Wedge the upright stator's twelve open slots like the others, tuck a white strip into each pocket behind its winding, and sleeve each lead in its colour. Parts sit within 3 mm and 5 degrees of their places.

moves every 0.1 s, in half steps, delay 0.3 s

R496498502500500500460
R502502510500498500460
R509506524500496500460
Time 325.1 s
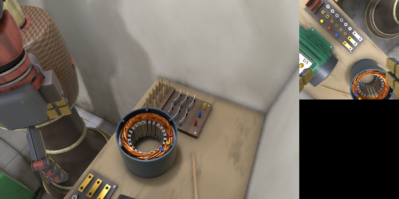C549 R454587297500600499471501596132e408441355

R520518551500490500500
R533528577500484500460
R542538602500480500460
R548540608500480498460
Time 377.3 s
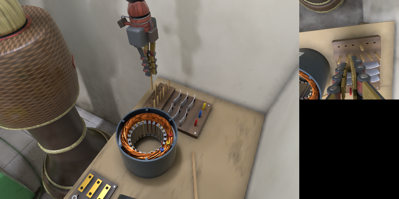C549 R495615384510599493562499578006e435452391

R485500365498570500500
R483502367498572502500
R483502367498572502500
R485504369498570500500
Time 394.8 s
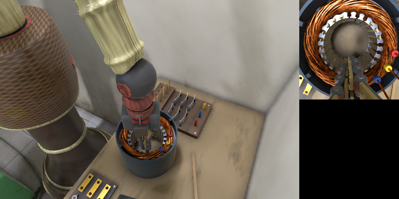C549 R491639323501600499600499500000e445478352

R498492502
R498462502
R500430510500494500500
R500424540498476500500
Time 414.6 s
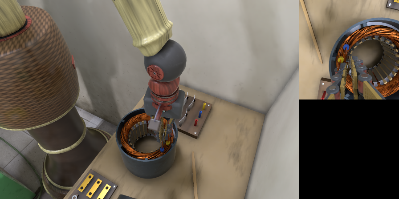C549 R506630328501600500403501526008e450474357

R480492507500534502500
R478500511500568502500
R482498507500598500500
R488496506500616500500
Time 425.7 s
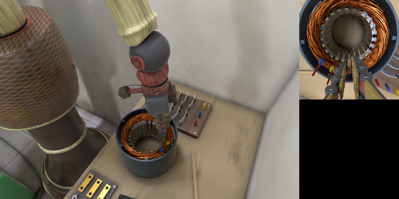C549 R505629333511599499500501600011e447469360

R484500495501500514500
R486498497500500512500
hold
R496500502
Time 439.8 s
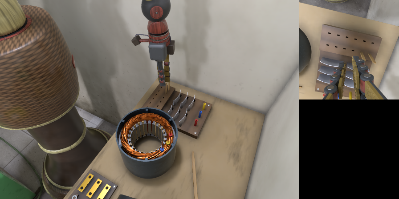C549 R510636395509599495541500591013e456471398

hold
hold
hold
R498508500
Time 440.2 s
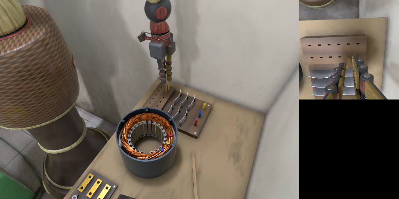C549 R510641398510599495550500587013e458475400

R498518500498500500500
R498526500
R498524500
hold
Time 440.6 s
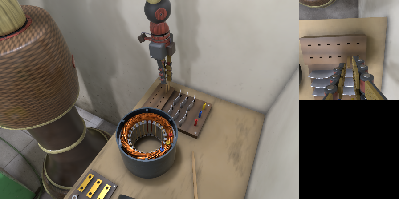C549 R510642398510599495550499587013e459477401

R496504500
hold
R498498500500500498487
hold
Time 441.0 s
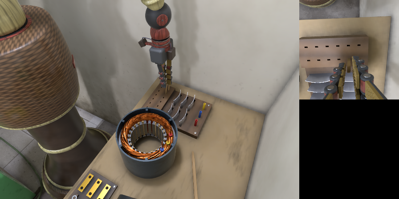C549 R510646398509599495550500587013e460480401

hold
hold
hold
hold
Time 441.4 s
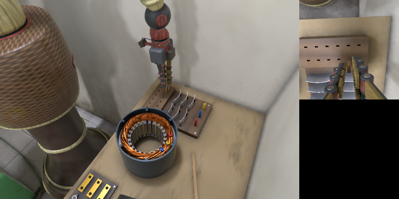C549 R511646398510599495550500587013e460480401

hold
hold
hold
hold
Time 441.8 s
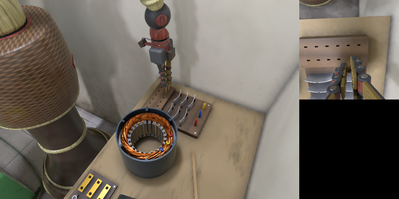C549 R511646398510599495550500587006e460480401

R496486500
R496472500
R498448500e488478504
R498428498500498502500e480466503
R493412486500486502500
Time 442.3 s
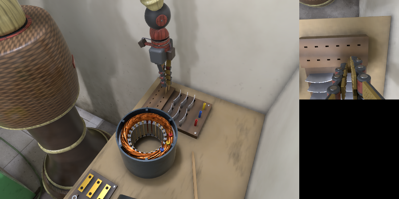C549 R510644398510599495550500587006e459478401

R489408470500470500500
R482426449500450500500
R479444433500434502500
R475456425500424502500
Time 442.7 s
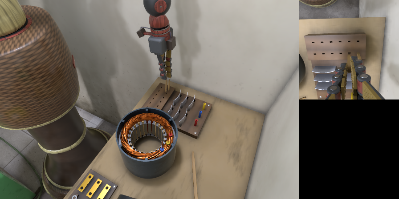C549 R510630397511599495544500590006e450466398

R477456421500420502500
R475454421500418502500
R473452419498414502500
R471450415498410500500
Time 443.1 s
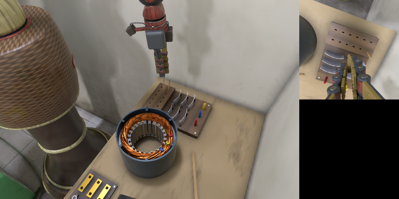C549 R506618381511599501494500600006e443457388

R469448409498406500500
R470448405498402500500
R472466407498404500500
R471496413498410500500
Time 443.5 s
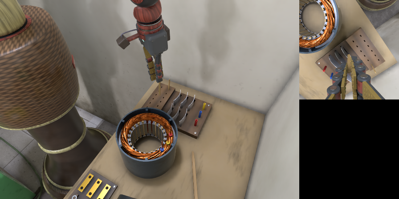C549 R500608364509599507438500578006e435453378

R476542439498434500500
R487578469498466500500
R496582494
R498560502
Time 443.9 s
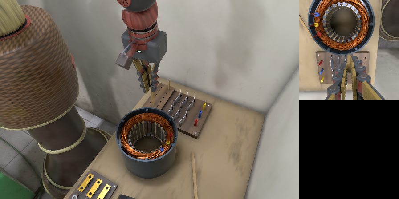C549 R496605348504599510406501535006e433454369

R496528504
hold
R498498502
hold
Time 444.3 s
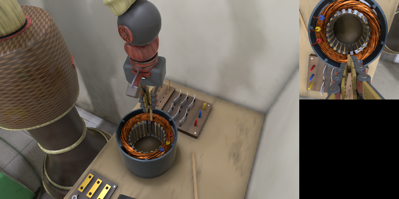C549 R495619346503599510404500527006e439462365

R498500500
hold
hold
R496500500500498500500
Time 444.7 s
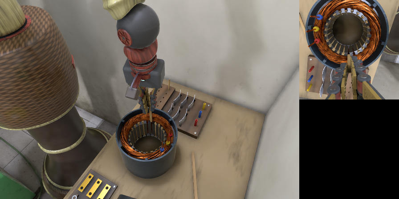C549 R495620346504599509404501527006e439462365

R498504500502498500500
R496508500502498500500
R496512502
R494518502
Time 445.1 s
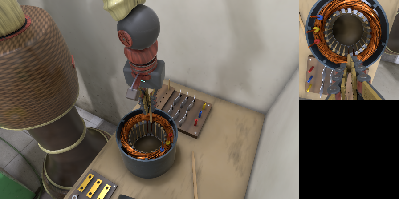C549 R495620346503599510403501526006e439463365

R496524504
R494534502
R494546502
R492550502
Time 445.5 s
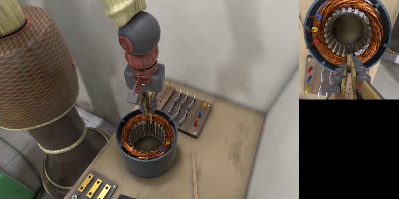C549 R495624346503599511403501525006e441465364

R492546504
R492532504
hold
hold
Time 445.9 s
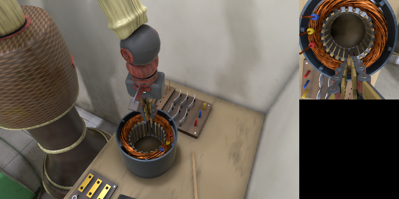C549 R495631345503599511403501525006e444470362

hold
R494508504500500502510
R494508504500500502505
hold
hold
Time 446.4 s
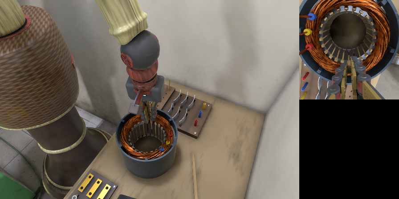C549 R495632346504599511403501525006e445471362

R494502502
hold
hold
hold
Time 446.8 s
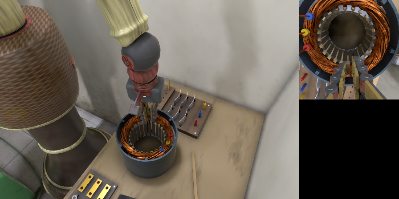C549 R495633346503599511403500525014e445472362

R498494502
R498484502
R498472500
R500466500
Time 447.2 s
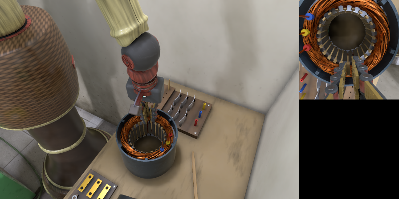C549 R495633346503599511403500526011e445472362

R500470498498500500489
R500484494494500502500
R500494490488500504500
R500498488484500503500
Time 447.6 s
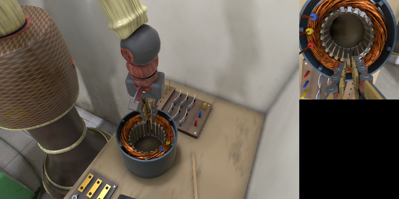C549 R495628346503599510403500525011e443468363

R500498490486500501500
R498498494492500502500
R496500498
R494508500498500500500
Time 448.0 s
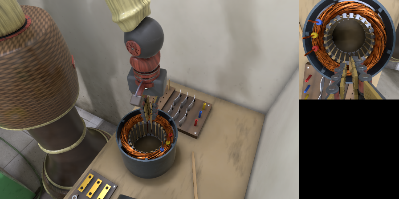C549 R496627343501600501403501526003e444467366

R494518502
R494530504
R494542504
R492554502
